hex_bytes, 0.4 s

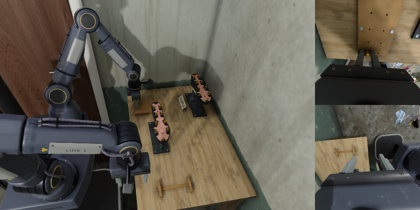R -71 639 295, 0 100 0, -99 0 -16, 70. L -111 836 844, 0 100 0, 16 0 -99, 20. Base. Camera 869, 1 71 71, 100 -1 0

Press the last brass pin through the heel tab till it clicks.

8008008008008008005DA7F87F8802800800800FF0800800800
